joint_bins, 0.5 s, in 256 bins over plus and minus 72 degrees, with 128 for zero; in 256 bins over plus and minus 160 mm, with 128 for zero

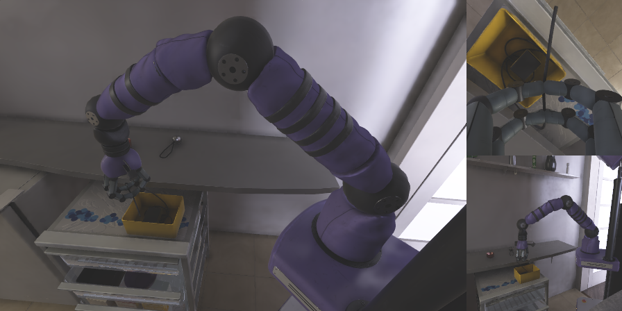R joints -47 46 -16 78 14 57 -64, 531 355 818, 1 1 -100, -3 100 1, 0, tips 18 -6 131, 18 7 131, -18 5 130, -18 -5 129. Torso joints 436. Camera 18 445 1281, 59 -56 -58, -66 -75 5

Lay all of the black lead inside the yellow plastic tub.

137 124 143 146 117 103 68 0 128 128 128 128 128 128 128 128 128 128 128 128 127
